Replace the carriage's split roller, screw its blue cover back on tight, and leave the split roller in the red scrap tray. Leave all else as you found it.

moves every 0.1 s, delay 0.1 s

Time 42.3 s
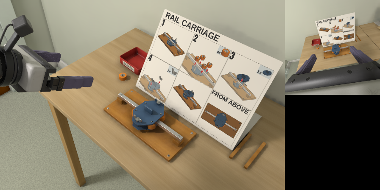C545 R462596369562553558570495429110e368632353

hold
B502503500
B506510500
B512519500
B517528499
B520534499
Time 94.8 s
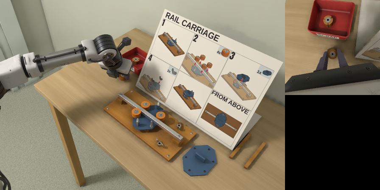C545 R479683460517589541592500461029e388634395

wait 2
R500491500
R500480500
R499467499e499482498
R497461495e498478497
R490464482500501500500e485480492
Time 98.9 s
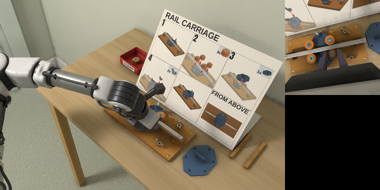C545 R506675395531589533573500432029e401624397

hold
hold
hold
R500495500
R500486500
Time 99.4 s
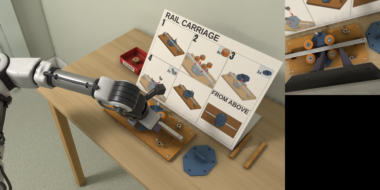C545 R506675395531589533573500432044e401624397

R504478497
R512474491501500499500
R524479482e528483500
R535489474501500499500e541486501
R542497470501500499500e551490500
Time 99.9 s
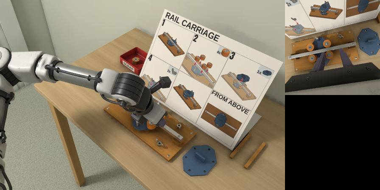C545 R513665389532589534573500432044e411617397

R544500468501500499500e553493498
R543500468501500499500e554494494
R543500468502500498500e552495491
R538505472
R529515478
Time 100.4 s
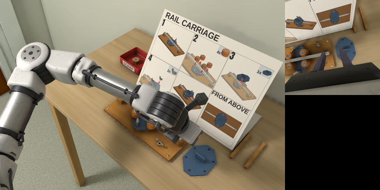C545 R536665373534587536573500432044e439615393

R518521487
R508522494
R502516499
hold
hold
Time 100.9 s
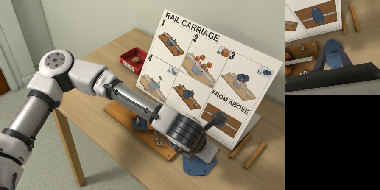C545 R543674368534587536573500432044e445619392

hold
hold
hold
R500508500
R500516500
R500519499
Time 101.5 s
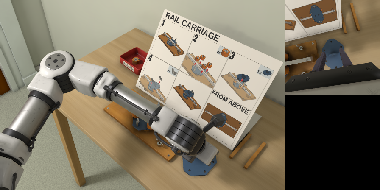C545 R543677368534587536573500432044e445621393

R500516499e501506501
R499510500e500501500
hold
R500500500500500499500
hold
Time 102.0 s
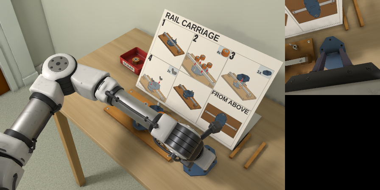C545 R542682368534587536573500432044e446622393

hold
R500500500500500500460
R500500500500500500460
R500500500500500500460
hold
R500500500500500500466
hold
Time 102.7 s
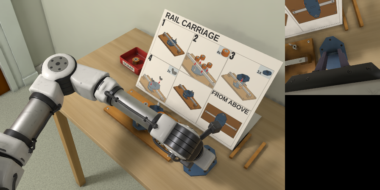C545 R543682368534587536573500432033e445622393

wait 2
R500491500
R500480500
R500467501
R498461502
R492462508
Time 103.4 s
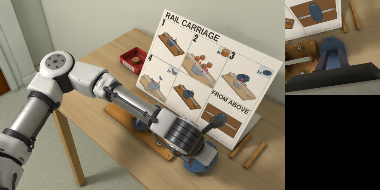C545 R542672368535587536573499432033e444617392

R483469516e477483502
R472482527
R464493534
R461500538
R460500538501500501500e449505505
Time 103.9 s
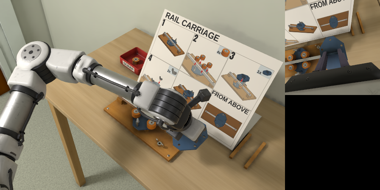C545 R529661380535587536573499431033e424615396

R461500538e449504502
R461500538e450506499
R462500536e453509497
R465501532e458509495
R476506522e472508496
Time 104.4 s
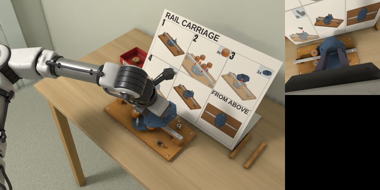C545 R509661400534587536573500431033e399619395

R488510512e486506498
R496508505
R499503501
hold
hold
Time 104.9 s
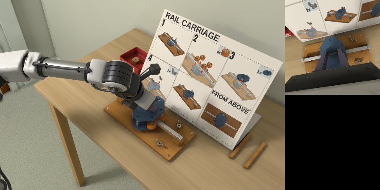C545 R504664404534587536573500431033e395621395

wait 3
R499502500
R499505500500499500500
R499508500
R500509500
R500509500
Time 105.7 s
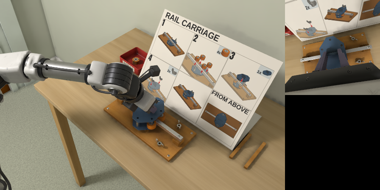C545 R504667404534587537573500432033e395622395

R500508500
R500505500
hold
hold
R500502500499500500514
R500502500499500500511
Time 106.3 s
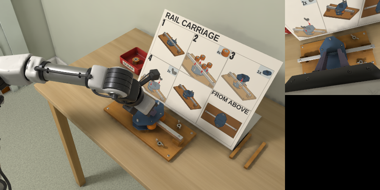C545 R504669404534587537573500432033e395623395

hold
R500502500500500500500
hold
hold
R500495500
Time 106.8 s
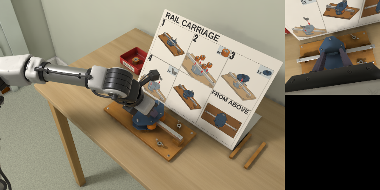C545 R504670404534587537573500432044e395624395

R500487500
R504482499497496501500
R512481496491490502500
R521486493485483503500
R527494492481477504500e548489504
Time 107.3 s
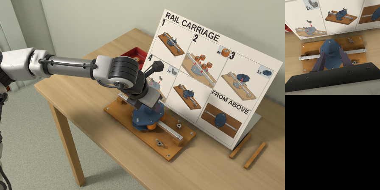C545 R508662403528591530582494443044e403619396

R530500491480474505500
R531501490481472507500
R530503490483472509500
R529505490485473510500
R524512492488478508500
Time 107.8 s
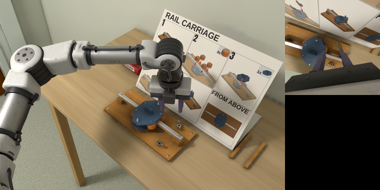C545 R524663398505600506600495492044e432618396

R515522495493486505500e524509497
R506526498497494502500e509510500
R502523499e500510502
R500516500
R500507501501500500500
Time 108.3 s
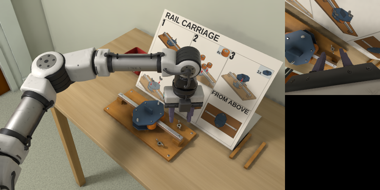C545 R528674396500600499600500505044e438623395

hold
hold
hold
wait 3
R500507500500501500482
R500514500
